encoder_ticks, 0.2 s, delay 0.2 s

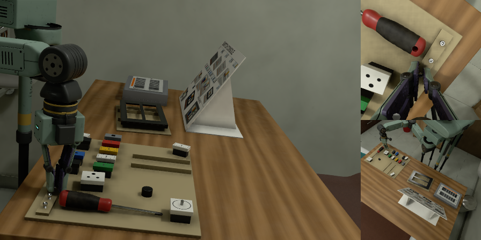R joints 104 100 -84 100 -79 94 -140, 534 -403 37, 0 -1 -100, -68 -73 0, 8. Torso joints 583. Base. Camera 939 -1144 454, -21 93 -29, 96 26 14
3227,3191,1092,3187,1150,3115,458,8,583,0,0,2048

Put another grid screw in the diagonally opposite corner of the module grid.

3221,3239,1148,3179,1207,3165,462,0,583,0,0,2048
